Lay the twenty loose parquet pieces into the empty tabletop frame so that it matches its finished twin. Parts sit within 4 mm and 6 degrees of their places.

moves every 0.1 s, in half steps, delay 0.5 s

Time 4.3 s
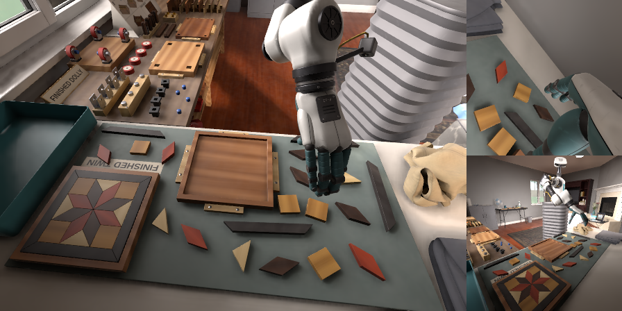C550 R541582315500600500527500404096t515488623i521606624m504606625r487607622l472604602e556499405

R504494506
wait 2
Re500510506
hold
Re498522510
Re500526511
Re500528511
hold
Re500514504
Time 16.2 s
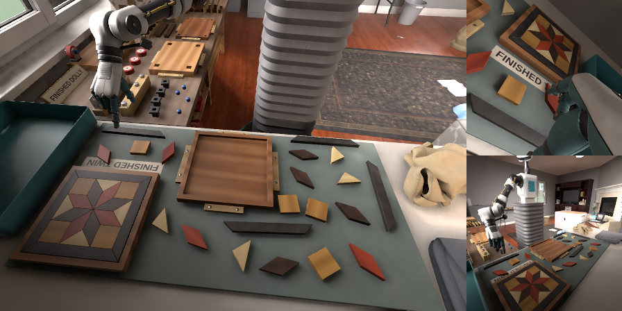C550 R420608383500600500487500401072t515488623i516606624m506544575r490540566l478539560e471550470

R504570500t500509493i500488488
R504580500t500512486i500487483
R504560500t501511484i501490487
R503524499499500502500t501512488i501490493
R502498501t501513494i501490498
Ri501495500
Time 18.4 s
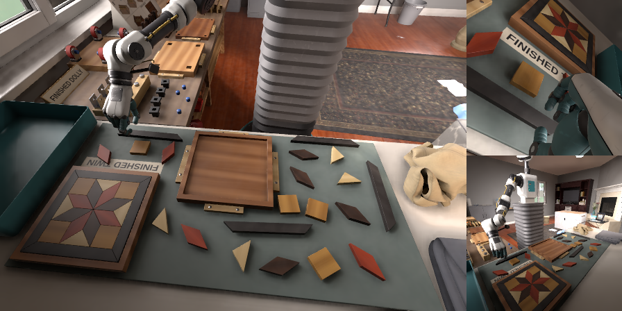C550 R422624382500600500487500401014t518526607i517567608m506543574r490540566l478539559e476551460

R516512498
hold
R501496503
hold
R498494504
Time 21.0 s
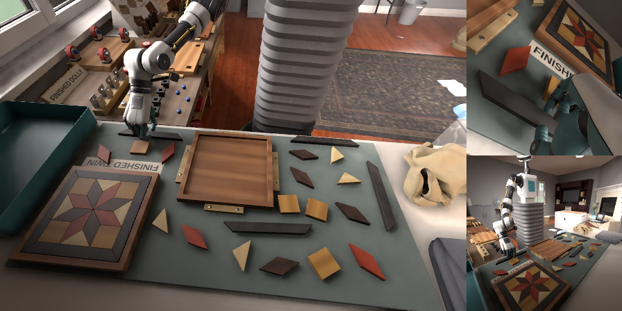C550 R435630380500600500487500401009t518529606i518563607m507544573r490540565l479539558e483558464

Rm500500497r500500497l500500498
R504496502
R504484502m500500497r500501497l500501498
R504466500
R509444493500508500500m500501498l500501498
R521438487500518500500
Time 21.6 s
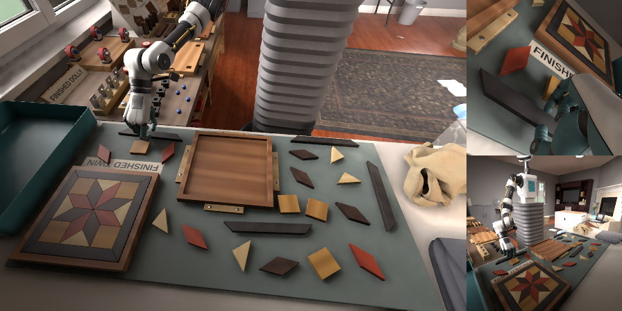C550 R435630380500600500487500401009t518530607i518563608m507544568r490540560l479540554e483558464

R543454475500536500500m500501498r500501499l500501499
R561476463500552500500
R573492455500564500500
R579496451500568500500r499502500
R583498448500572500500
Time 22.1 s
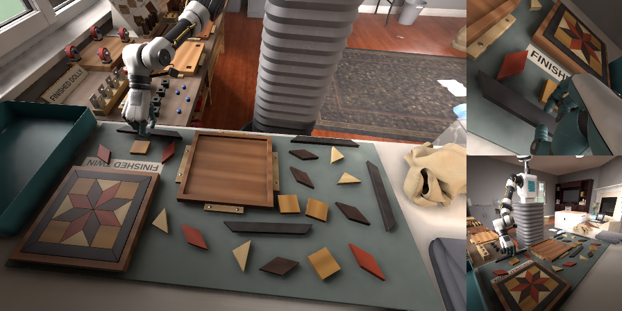C550 R436624379500600500484500401009t518529607i518563608m507544564r490541557l478541551e483559468

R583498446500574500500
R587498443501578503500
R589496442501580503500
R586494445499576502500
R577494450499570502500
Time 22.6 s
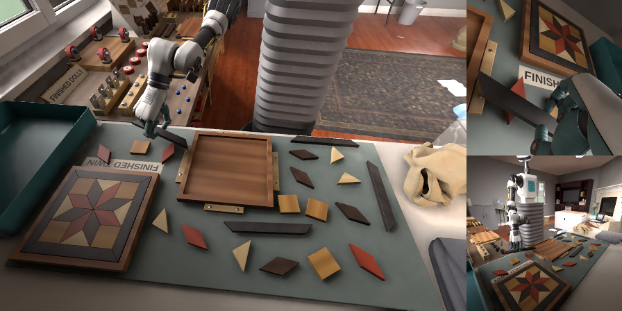C550 R448620371501600500447500415010t517529607i518563608m507545562r490542556l478542551e498565463

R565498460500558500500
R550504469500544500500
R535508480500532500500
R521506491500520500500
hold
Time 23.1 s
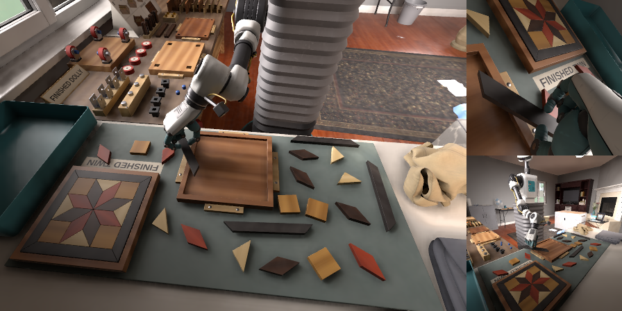C550 R468620358500600500407501462010t517529607i518563608m507545562r490543556l478542551e518560443

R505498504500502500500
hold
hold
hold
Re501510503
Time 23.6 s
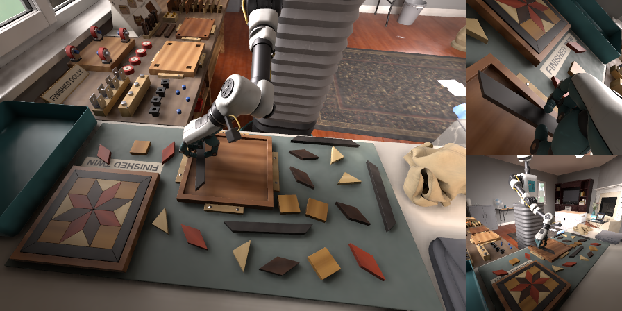C550 R479622350500600500400500497010t517529607i518563608m507545562r490543556l478542551e523543424

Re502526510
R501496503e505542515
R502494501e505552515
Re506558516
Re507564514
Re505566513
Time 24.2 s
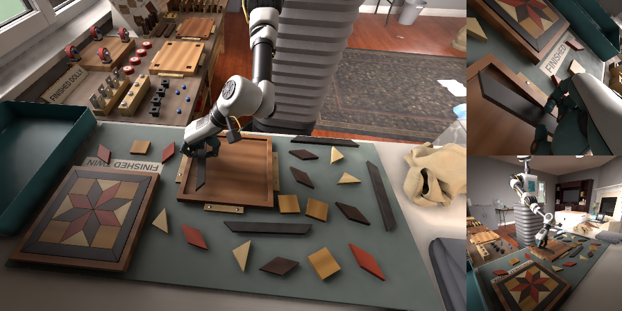C550 R480622350500600500400500497010t517529607i518563608m507545562r490543556l478542551e523545425

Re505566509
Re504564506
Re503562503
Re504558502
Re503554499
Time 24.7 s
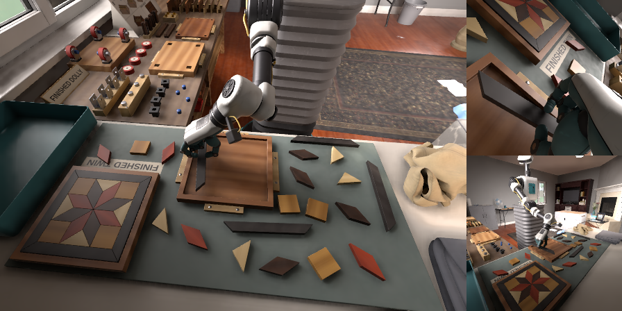C550 R480622350500600500400500497010t517529607i518563608m507545562r490543556l478542551e525559428

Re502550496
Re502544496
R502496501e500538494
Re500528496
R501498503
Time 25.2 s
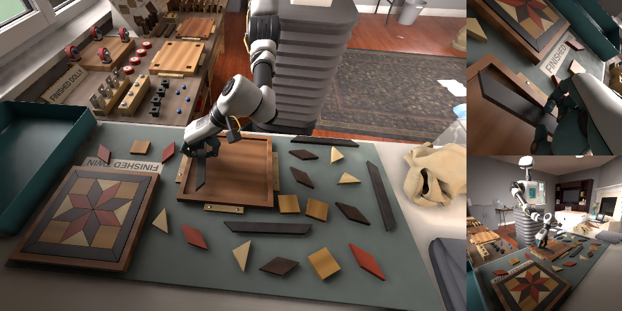C550 R480622350500600500400500497010t517529607i518563608m507545562r490543556l478542551e526571429

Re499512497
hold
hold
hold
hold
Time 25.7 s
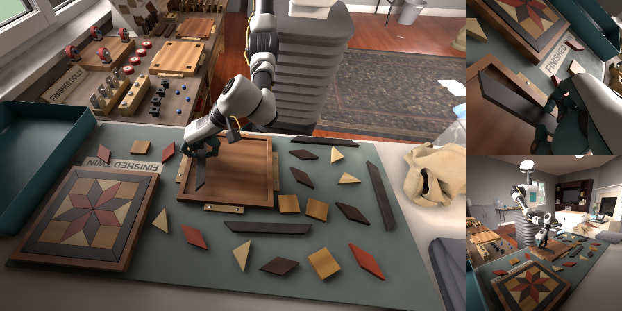C550 R479622350500600500400500497010t517529607i518563608m507545562r490543556l478542551e527582429

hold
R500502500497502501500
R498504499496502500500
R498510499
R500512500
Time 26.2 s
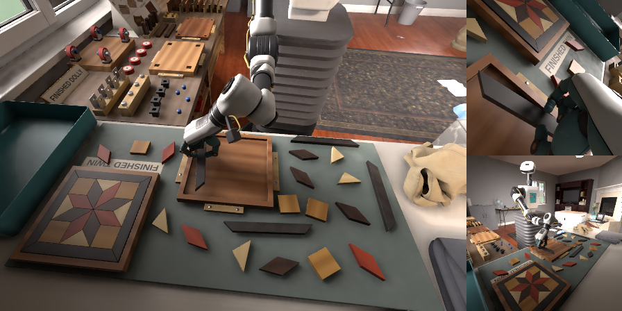C550 R479622350500600500400500497010t517529607i518563608m507545562r490543556l478542551e527583428

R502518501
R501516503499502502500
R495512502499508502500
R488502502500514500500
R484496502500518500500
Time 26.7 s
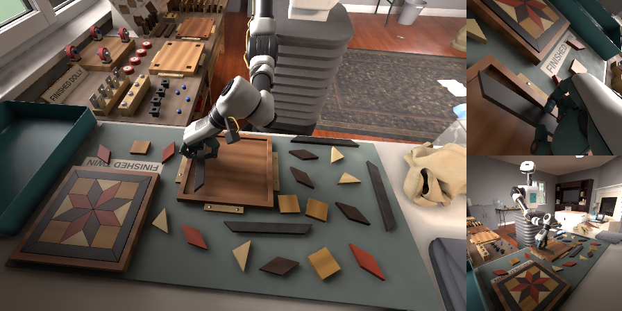C550 R479623350500600498400500498010t517529607i518563608m507545562r490543556l478542551e526584429

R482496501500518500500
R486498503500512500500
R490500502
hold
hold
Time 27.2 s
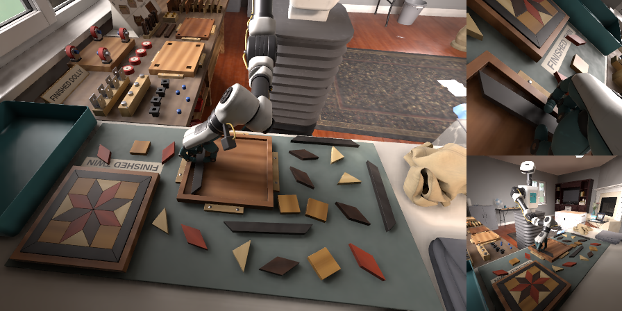C550 R477626350500600498400500504010t517529607i518563608m507545562r490543556l478542551e526583428

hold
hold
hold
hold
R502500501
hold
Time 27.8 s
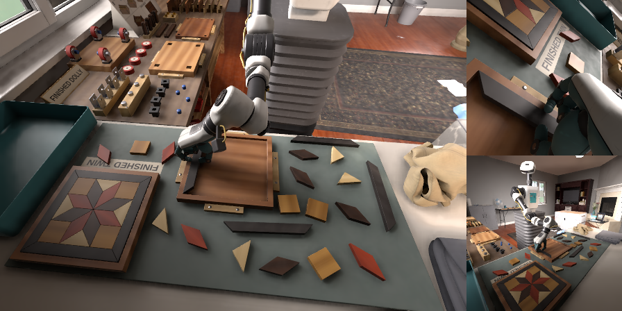C550 R475627350500600498401500511010t517529607i518563608m507545562r490543556l478542551e523581426

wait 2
Rt500505498i501495498
Rt501500500i500499500
Rt500498500i500502500
Rt500495501i500504500
Ri499504500
Rt499498500
Ri499503501
Rt500501499
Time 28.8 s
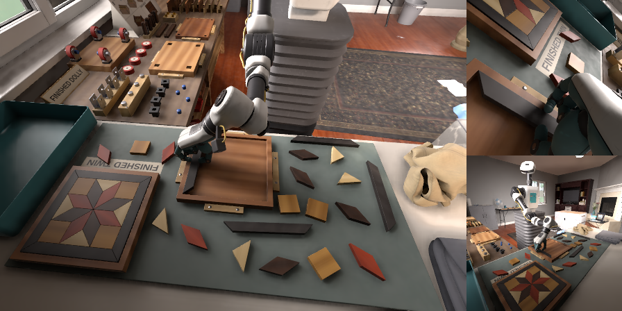C550 R474627350499600498401500511010t518529607i518563608m507545562r490543556l478542551e523581426

R501492503
R501484503i499503502
R502476501
R502470501i500501500m500499505r500500503l500499501
R504472502i500499499m500498507r500498506l501498505
Rm500498508r500499504l500498504
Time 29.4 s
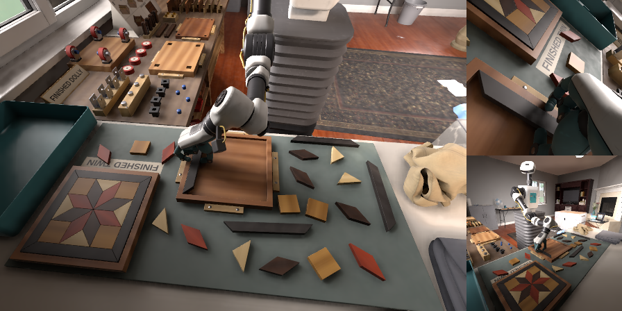C550 R475627350500600498401500511015t517526607i517567607m507545562r490543556l478542551e523581426

Rm500500506r501497504l501499506
Rm500501505r500498504
R502496501l501499504
Rr500500502l500500502
Rr500501502l500500501
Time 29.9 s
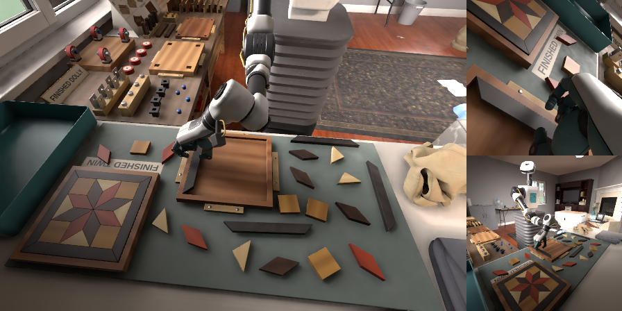C550 R475622350500600498401500511015t517526607i517568608m507543569r490542561l478540555e523581426

R502494501
hold
hold
R502496501
hold
hold
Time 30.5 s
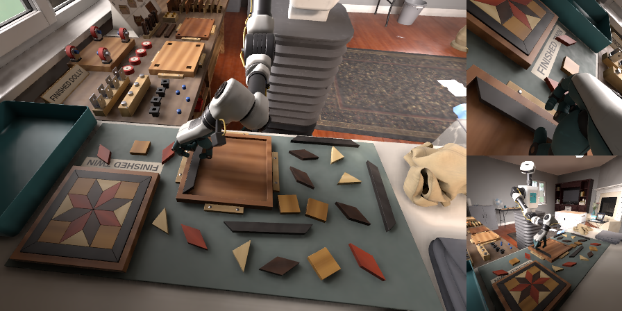C550 R475622350500600498401500511015t517526607i517568608m507544574r490540566l478539559e523581426

B500502501
B500510504
B500520508
B501532512
B501542516
B501551520
B501558523
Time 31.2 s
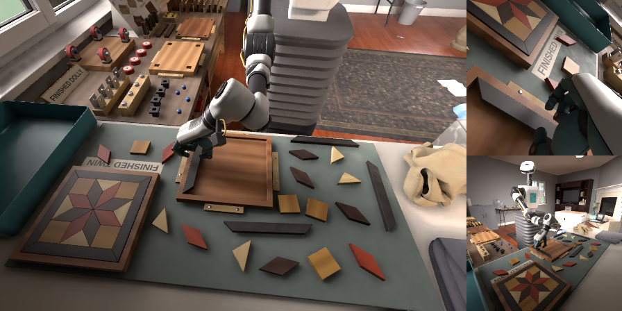C550 R476622349500600498401500510015t517526607i517568608m507544574r490541566l478539559e525580425

B501564525
B500567527
B500570528
B500569528
B500569527
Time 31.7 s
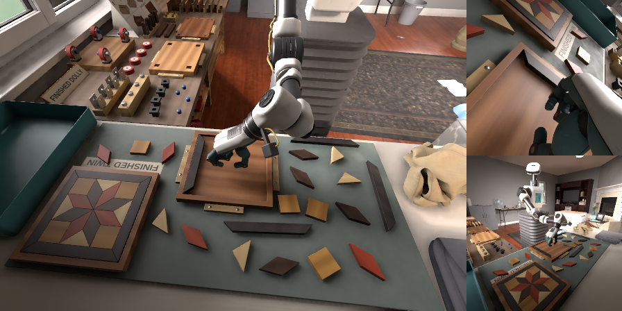C550 R503622341500600498400500505015t517526607i517568608m507544574r490541566l478539559e544580420

B500567526
B501561524
B501554522
B501546519
B500537515
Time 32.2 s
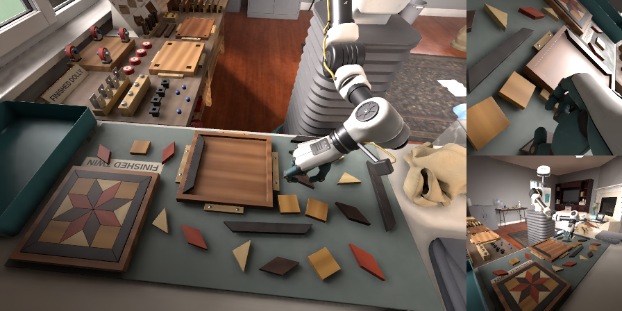C550 R552622329500600498400500495015t517526607i517568608m507544574r490541566l478539559e584580411

B500526510
B500515506
hold
hold
hold
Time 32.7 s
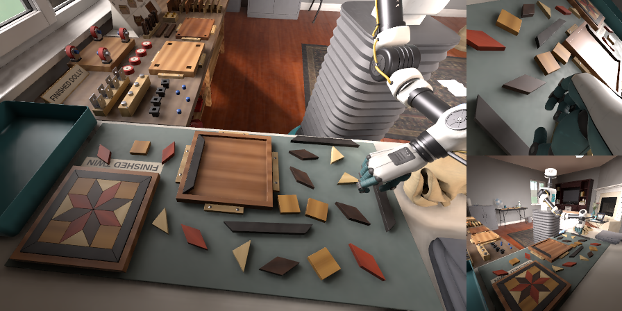C550 R593622322500600498401500487015t517526607i517568608m507544574r490541566l478539559e620580407

hold
hold
R505494504500508500500
R503492508500516500500
R503494512502530501500
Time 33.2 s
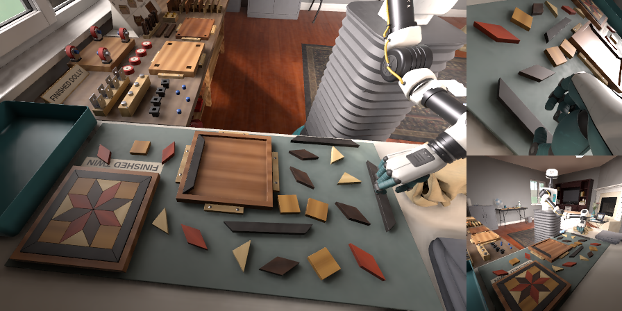C550 R600622322500600498401500486015t517526607i517568608m507544574r490541566l478539559e629580407

R506498516502540501500
R507512514502540501500
R505524513503530499500
R502520510503518499500
R502508505
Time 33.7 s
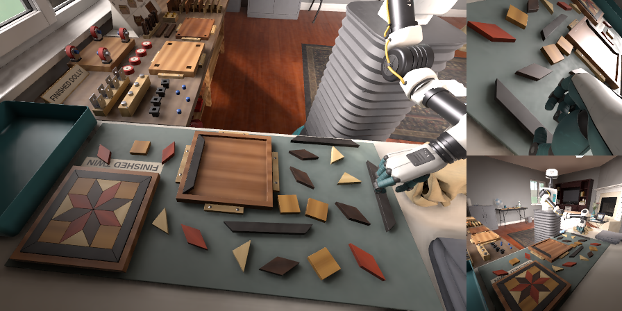C550 R601621322500600498400500492015t517526607i517568608m507544574r490541566l478539559e629580406

hold
hold
hold
R500506506499498502500
R498516510499496502500
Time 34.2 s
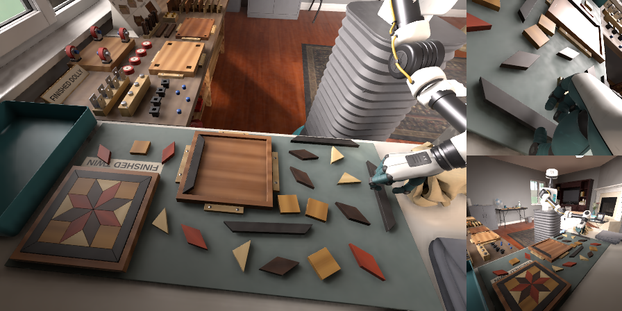C550 R602626325500600500402500517015t517526607i517568608m507544574r490541566l478539559e630574401

R498522510
R500518504
R501510503
hold
hold
Rt500505500i501495500
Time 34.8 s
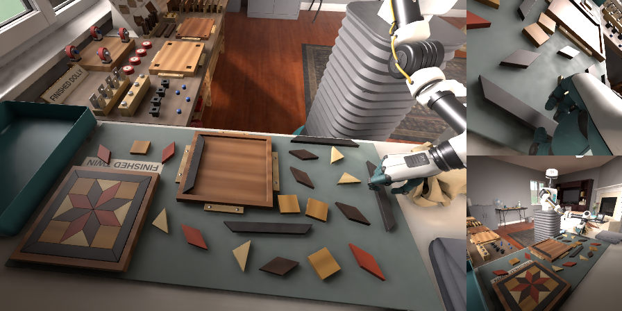C550 R602628326499600500401499516015t517526607i517568608m507544574r490541566l478539559e630576403

hold
Ri501495500
Rt500500499
Rt500501498i500497498r500500499
Rt500505497i501493496m500500497r500500497l501500497
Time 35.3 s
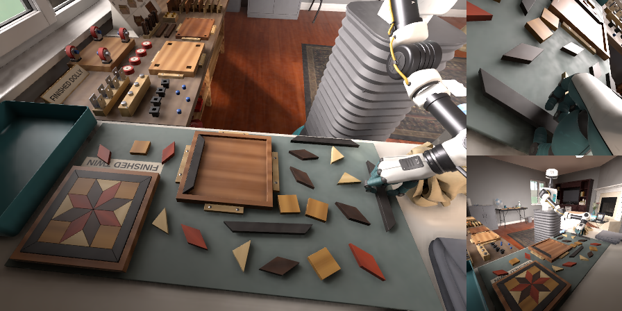C550 R601630326499600500401499516015t517526607i517568608m507544574r490541566l478539559e630576403

Rt501508496i502492495
Rt501508497m500500497r500500497
Rt501509496i502490496m500500497r500500497l501500498
Ri501490496m500500497l501500498
Rm500500497r500500497l500500498
Rm500500497r500500497l500500498
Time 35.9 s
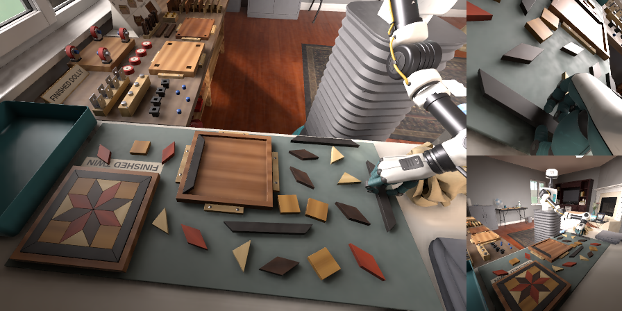C550 R601630326499600500401499515010t517529606i518563608m507544572r490541564l479539558e630576403

hold
Rm500500497r500501497l500501498
R499498502
hold
Rm500501498r500501499l500501499
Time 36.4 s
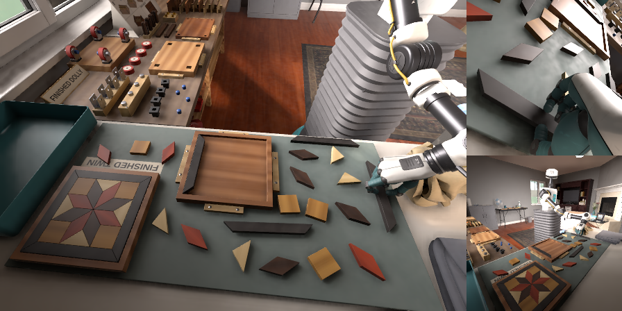C550 R601630326499600500401499515009t518529607i518563608m507544568r490540560l479539555e630576403

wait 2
R501480503r499501499l500501499
R501462503500498500500
R496442505500488500500
R492440510500474500500
R480456516500450500500
R473478519500430500500
